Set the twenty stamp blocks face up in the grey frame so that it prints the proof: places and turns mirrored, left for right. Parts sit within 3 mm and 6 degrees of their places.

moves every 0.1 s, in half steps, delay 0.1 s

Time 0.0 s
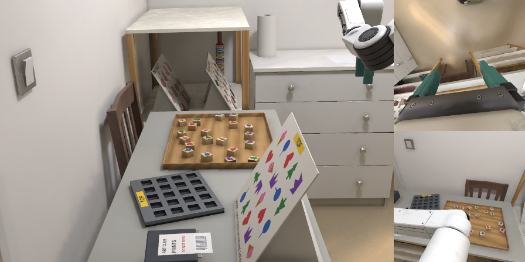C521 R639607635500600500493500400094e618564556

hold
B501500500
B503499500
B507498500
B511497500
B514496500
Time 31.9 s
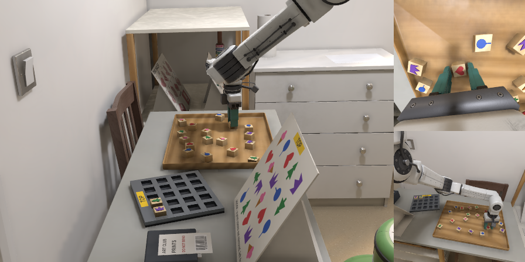C521 R532661684500600500515500401040e526582604

R502500499500500500460
hold
R500500500
hold
hold
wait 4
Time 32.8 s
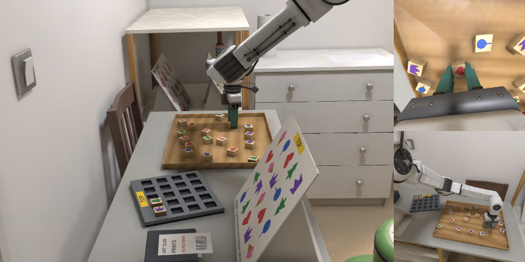C521 R532661684500600500515500401029e526582604

hold
R500496500
R500478500
R499456498e482482495
R495434489501498502500e473472483
R487420475
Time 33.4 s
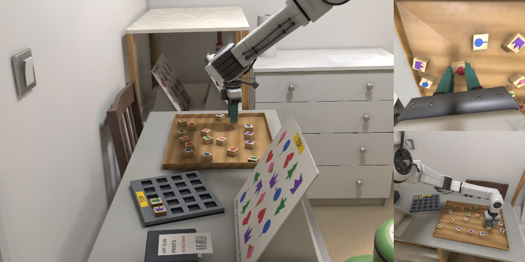C521 R531653683500600501515501401029e522579602

R475420448501498502500
R464430424502496504500
R456442406e478474400
R455454398501498502500e484472395
R451462395501498502500e494474391
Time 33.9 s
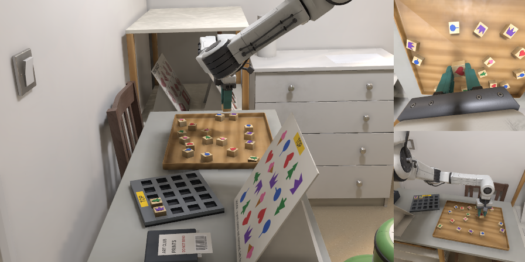C521 R521635663497600502517503402029e516572579

R451470393499498503500e503476392
R450474391499496503500e511476392
R450478391502496504500e520474393
R450480391e528474394
R450484391501498502500e533472400
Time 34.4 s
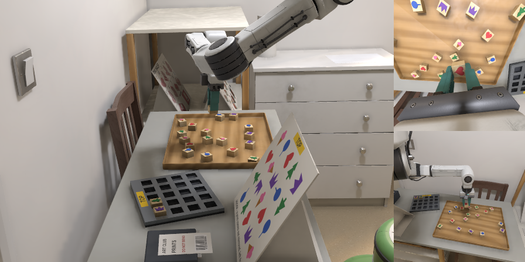C521 R508629634494600504520505402029e520566549

R450488391502498504500e539474406
R450490391502498504500e545474413
R450492391501496502500e548476420
R447496390501496502500e549476428
R447502390502498504500e550478434
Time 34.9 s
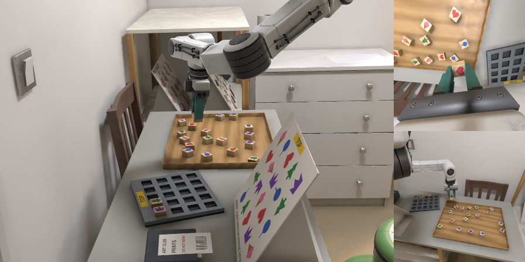C521 R494626605492600505522507403029e532559526

R448506392502498504500
R450512391502498504500
R450516391502496504500
R451520393502496504500e538494468
R451524393502498504500e531494476
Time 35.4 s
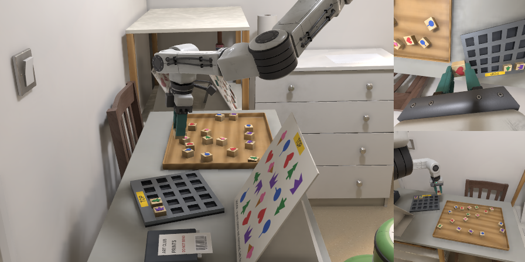C521 R480630575489599507524509403029e544557514

R451530393500498504500
R452538397502498504500
R455548402502498504500
R457556407502496504500e504522509
R467560429500496504500
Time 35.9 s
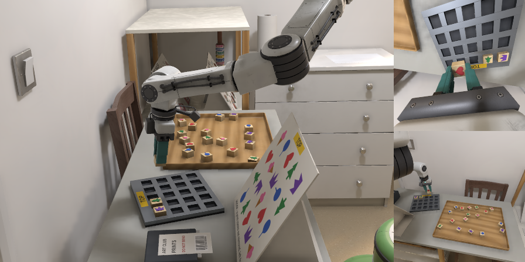C521 R468642548486599508526512404029e549561513

R477558453500498504500
R488548479502498504500
R494532492502498504500
R499516498
R500504500
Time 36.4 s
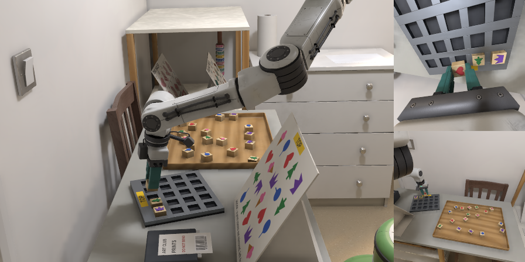C521 R464652541483598509527513405029e549567516

hold
hold
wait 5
R498514501501500497500
R498528501502500495500
R501528502
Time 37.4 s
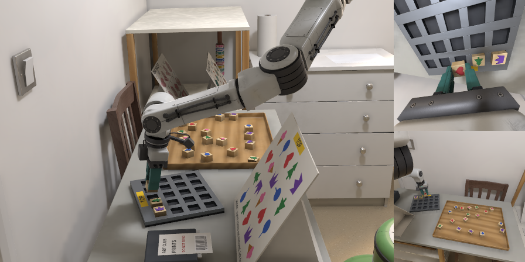C521 R464655542485598509527513405029e548568518

R502516499
R504508498
R504504498
R505502498499500498500
R505502498497500493500
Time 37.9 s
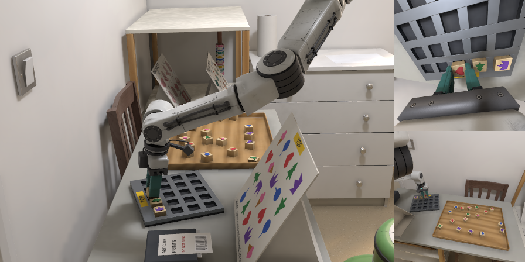C521 R465658541485598510528513405029e548570519

R502504499494500485500
R501506502489500481500
R499506503489500481500
R499506503490500483500
R499508503495500489500
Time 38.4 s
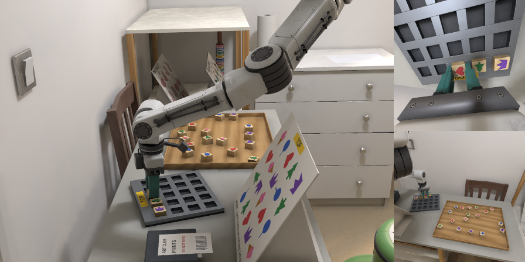C521 R464659541499600503529503404029e538567525

R499508503
R500506500
hold
hold
R500500500500500500511
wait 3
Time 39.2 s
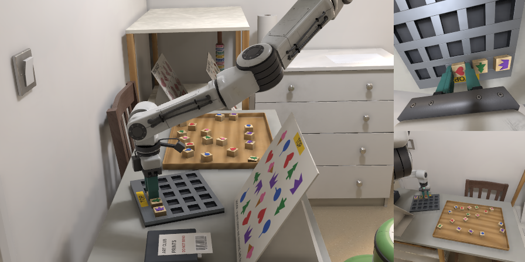C521 R464661541502600501529500404029e537567527

hold
hold
R500494500
R501478502500504500500e499482487
R502456505500510500500
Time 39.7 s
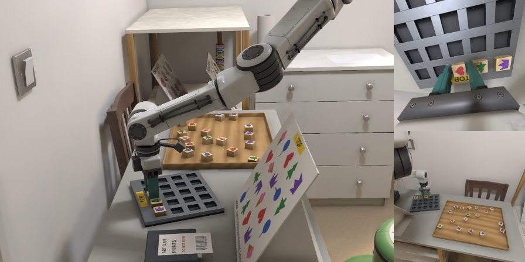C521 R464660542502600501528501404040e537566526

R507438521500514500500
R514430542500514500500
R524432568500514500500
R531440589500516500500e498472486
R536448602500516500500e488476497
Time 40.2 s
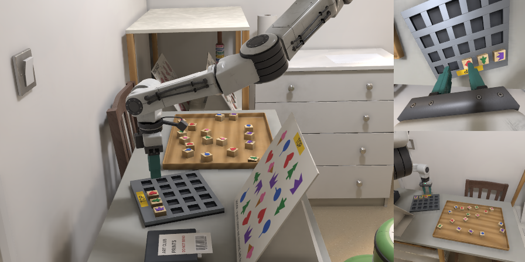C521 R468644553501600501516500401040e538558520

R537456608502514499500e483482505
R538464610502514499500e476488515
R538470612500516500500e471494524
R538472612500516500500e466496532
R537474613500514500500e461498541
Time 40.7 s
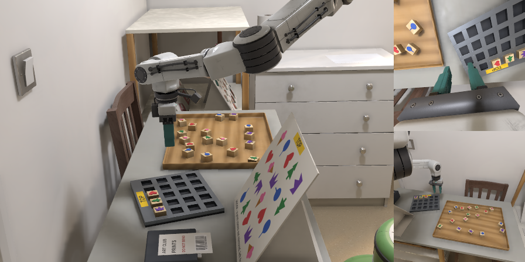C521 R478633582501600500502500400040e532555524

R539478614502514499500e457498547
R540482616502516499500
R539484614500516500500
R539484614500514500500
R539488614500514500500e457504576
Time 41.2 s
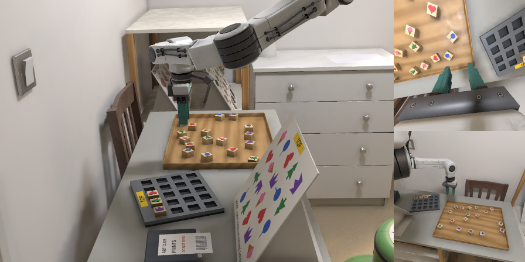C521 R488628612501600500488500401040e520556540

R539492614500514500500e458502582
R539496614500516500500e462506591
R540500616502516499500e468510595
R540504616503514501500e474510599
R539508614501514502500e481510605
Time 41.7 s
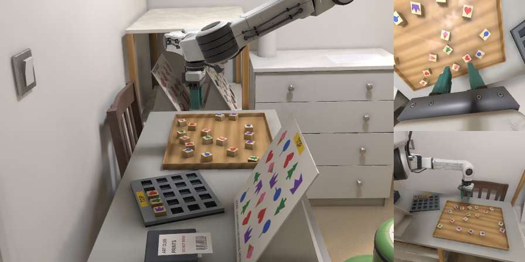C521 R499627643501600500474501403040e511557565

R539512614500514500500e487510609
R537514615500516500500e493508612
R539518614501516502500e501510611
R538522612501514502500e510510612
R538528610502514499500e519510612
